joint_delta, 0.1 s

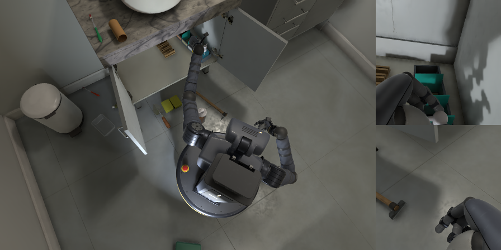R joints 21 33 -26 136 51 -97 72, 380 -80 273, -30 55 -78, 94 0 -35, 22, tips 14 22 124, 15 73 125, 6 44 74, -10 40 66, -21 39 59. L joints 53 29 0 61 1 -63 77, 754 541 364, 69 -14 -71, -22 -98 -2, 8, tips 15 -30 124, 15 -61 125, 7 -45 63, -10 -43 56, -22 -41 51. Torso joints 22. Base. Camera -247 104 1621, 30 15 -94, 48 -88 1

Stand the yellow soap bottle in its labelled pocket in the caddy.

R499500500500500501500499t500500500i500500500m500499500r500500500l500500500 L495499501498498507502492t501487497i502512496m500500501r500500500l501500500 B500500500
